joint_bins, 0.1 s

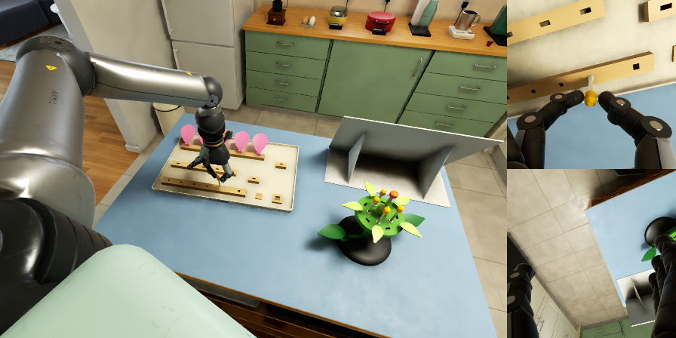R joints -11 146 19 102 -73 53 37, 464 -375 481, 0 0 -100, 0 100 0, 126, tips 0 -75 145, 23 74 147, 0 74 147, -23 74 147. L joints 101 60 -126 91 -63 5 -146, 504 438 85, -1 0 -100, 6 -100 0, 15, tips 0 17 145, 23 -103 129, 0 -16 146, -23 -102 129. Torso joints 851. Base. Head 34 48. Camera 121 44 716, 56 37 -74, 55 -83 0

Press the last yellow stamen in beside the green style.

128 128 128 128 128 128 128 255 128 128 128 128 128 128 128 128 128 128 128 128 128 128 128 128 128 128 128 15 128 127 128 128 128 128 128 129 128 128 128 128 128 128 128 128 128 128
